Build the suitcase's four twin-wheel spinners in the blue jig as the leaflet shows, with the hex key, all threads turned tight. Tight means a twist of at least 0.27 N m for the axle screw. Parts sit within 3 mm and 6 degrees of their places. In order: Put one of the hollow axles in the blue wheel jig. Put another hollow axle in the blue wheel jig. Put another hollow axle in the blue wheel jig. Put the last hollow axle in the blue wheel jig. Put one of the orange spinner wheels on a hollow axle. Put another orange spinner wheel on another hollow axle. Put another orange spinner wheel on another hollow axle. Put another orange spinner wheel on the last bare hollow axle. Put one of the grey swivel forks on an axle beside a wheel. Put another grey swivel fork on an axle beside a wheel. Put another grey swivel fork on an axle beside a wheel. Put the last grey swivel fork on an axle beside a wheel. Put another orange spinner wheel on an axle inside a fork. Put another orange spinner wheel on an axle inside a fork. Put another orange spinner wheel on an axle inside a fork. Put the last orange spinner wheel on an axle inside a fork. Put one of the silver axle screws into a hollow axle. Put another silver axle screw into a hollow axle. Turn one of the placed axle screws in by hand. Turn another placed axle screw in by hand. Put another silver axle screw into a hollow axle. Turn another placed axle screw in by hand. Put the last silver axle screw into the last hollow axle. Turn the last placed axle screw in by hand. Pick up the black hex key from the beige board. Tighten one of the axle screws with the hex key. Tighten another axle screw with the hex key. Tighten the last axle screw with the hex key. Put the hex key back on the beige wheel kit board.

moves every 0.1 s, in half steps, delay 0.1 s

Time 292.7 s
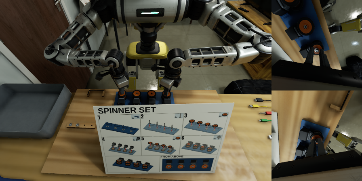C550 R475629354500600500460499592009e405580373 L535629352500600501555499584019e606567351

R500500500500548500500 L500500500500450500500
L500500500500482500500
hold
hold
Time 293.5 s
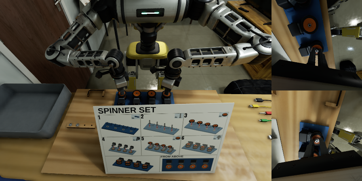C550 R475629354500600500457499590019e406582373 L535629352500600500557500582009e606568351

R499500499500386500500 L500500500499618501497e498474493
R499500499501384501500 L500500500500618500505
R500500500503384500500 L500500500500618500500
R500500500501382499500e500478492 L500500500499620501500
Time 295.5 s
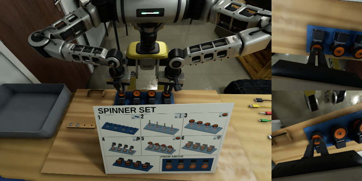C550 R475629354500600500600500500019e404563367 L535629352500600501403499525009e602549347

R500500500500384500500 L500500500500620500500
R500498500500386500500 L500500500499616501500
R500500500500398500500 L500500500499604501500
R500500500500416500500 L500500500500586500500
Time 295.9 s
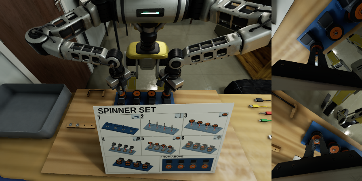C550 R475629354500600500567500574019e405560366 L535629352500600500456500590009e601546346

R500500500500452500500 L500500500500552500500
R500500500501482501500
hold
hold
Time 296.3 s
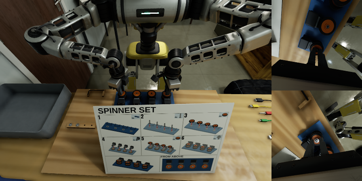C550 R475629354500600500541500591019e405558365 L535629352500600500486500599009e600545346

R500500500500536500489 L500500500500466500510e500498500
R500500500500572500500 L500500500500430500500
R499500501500598500500 L500500500501404499500
R500500500500610500500 L500500500501388499500
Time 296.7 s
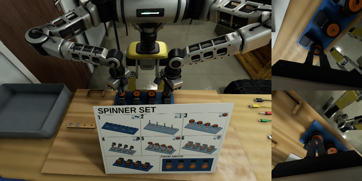C550 R475629354500600501569500572008e405559365 L535629352500600500454500589019e600545346

R500500500500618500500e496508504 L500500500500382500500
R500502500500620500500 L500500500500382500500
R500502500500620500500 L500500500500380500500e506510503
R500500500500618500500 L500502500501380499500
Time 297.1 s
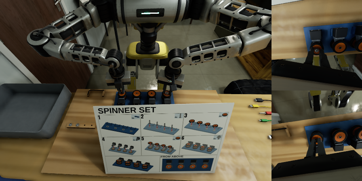C550 R475629354500600501600500494008e404562366 L535629352500600501403500523019e602549347

R500500500500618500500 L500500500501380499500
R500502500501620501500 L500500500500380500500
R500502500501620501500 L500500500500382500500e507514504
R500502500500620500500 L500500500500382500500
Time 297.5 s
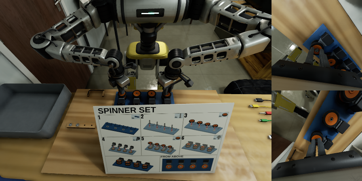C550 R475629354500600501560500420008e404566368 L535630352500600501420500440019e603552347

R500502500500620500500 L499500499500380500500
R500500500501620501500 L500500500500380500500e504516504
R500502500501618501500 L500500500501382499500
R500502500500618500500e499510504 L500500500500382500500
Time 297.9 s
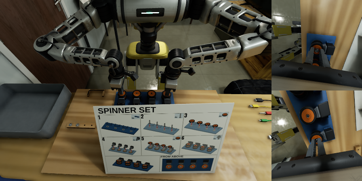C550 R475629354500600501476501403008e404569369 L535629352499600500495500400019e604555348

R500502500500620500500 L500502500500380500500
R500502500500620500500 L500500500500380500500e504516504
R500502500500620500500 L500500500501380499500
R499502501500620500500 L500500500500382500500
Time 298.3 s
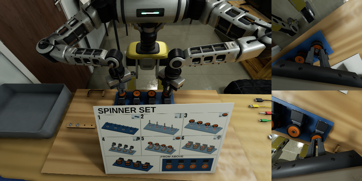C550 R475629354500600500410500456008e404572370 L535629352499600500573500432019e605559349

R500502500500620500500 L500502500500382500500e504516504
R500502500500618500500 L500500500500380500500
R500502500500618500500 L499500499501380499500
R500502500500620500500e502514507 L500500500501380499500
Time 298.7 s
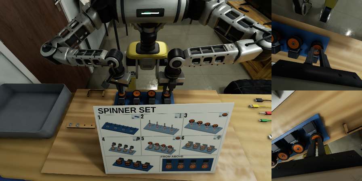C550 R475629354500600500405500531008e404577372 L535630352499600499600501502019e606563350

R500502500501620499500 L500500500500382500500
R499502501501616499500 L500500500500384500500e503516506
R499502501501604501500 L500500500500396500500
R500502500501586501500 L500500500500414500500
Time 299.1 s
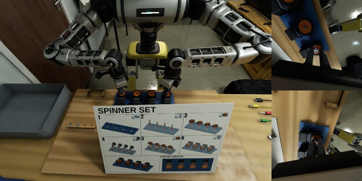C550 R474629354501600500471500596008e405580374 L535630352500600500555500583019e606567351

R500502500500552500500 L500500500500450500500
L500500500501482499500
hold
hold
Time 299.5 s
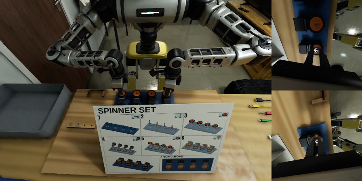C550 R475629354501600500502500600008e406583375 L535630352501600500527500596019e606569352

R500500500500466500511 L500500500499534501489
R500500500500430500500 L500500500500570503500e501480496
R500500500500402500500 L500500500500596500500
R500500500500388500500e494474489 L500500500500610500500
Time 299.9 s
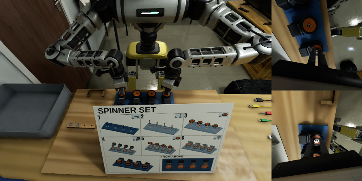C550 R475629354501600500470500595019e405582374 L535630352500600500557500582008e607567352

R499500499500382500500 L500500500500618500500
R499500499500382500500 L500500500500620500497
R500500500500380500500 L500500500500620500500
R501500501500380500500 L500500500501620501500e497478494
